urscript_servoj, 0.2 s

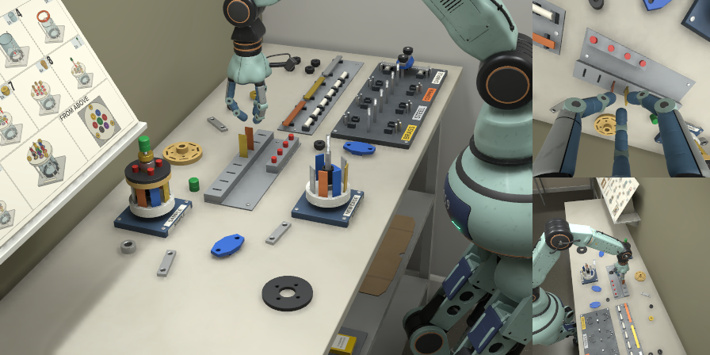R joints 26 28 94 4 52 -82, 460 -224 122, -1 1 -100, 59 80 0, 19, tips 0 -18 146, 15 9 147, -15 9 147. Torso joints 279. Base. Camera 636 1422 977, -10 -84 -52, -99 15 -4
servoj([0.4479, 0.4847, 1.6463, 0.0758, 0.9032, -1.4270])
rq_move(220)
set_thumb([0.000, -0.018, 0.146])
set_index([0.015, 0.009, 0.147])
set_middle([-0.015, 0.009, 0.147])
set_torso([0.279])
set_base([0.000, 0.000, 0.0000])

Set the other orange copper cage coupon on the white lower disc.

servoj([0.4681, 0.5300, 1.6049, 0.0800, 0.8863, -1.5504])
set_index([0.016, 0.008, 0.147])
set_base([0.000, 0.000, 0.0001])
